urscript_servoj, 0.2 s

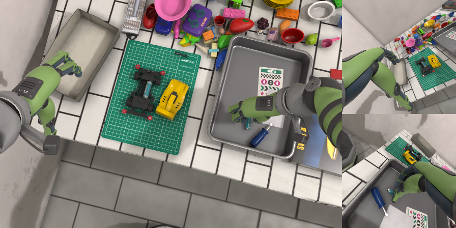R joints -10 61 -10 78 30 46 -112, 679 -80 589, 1 -8 -100, -7 99 -8, 27, tips 15 20 147, 23 62 144, 6 62 144. L joints 15 4 9 123 -46 18 28, 555 327 847, 0 0 -100, -100 0 0, 118, tips 15 27 141, 23 -110 144, 6 -110 144. Torso joints 269. Camera 454 86 1480, 21 5 -98, 24 -97 0
servoj([-0.1673, 1.0712, -0.1781, 1.3645, 0.5285, 0.8045, -1.9473]) # right
rq_move(197) # right
set_thumb([0.015, 0.020, 0.147]) # right
set_index([0.023, 0.062, 0.144]) # right
set_middle([0.006, 0.062, 0.144]) # right
servoj([0.2538, 0.0760, 0.1568, 2.1499, -0.8090, 0.3121, 0.4823]) # left
rq_move(0) # left
set_thumb([0.015, 0.027, 0.141]) # left
set_index([0.023, -0.110, 0.144]) # left
set_middle([0.006, -0.110, 0.144]) # left
set_torso([0.269])

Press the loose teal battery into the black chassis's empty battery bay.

servoj([-0.1666, 1.0716, -0.1773, 1.3644, 0.5290, 0.8032, -1.9483]) # right
rq_move(196) # right
set_index([0.024, 0.062, 0.144]) # right
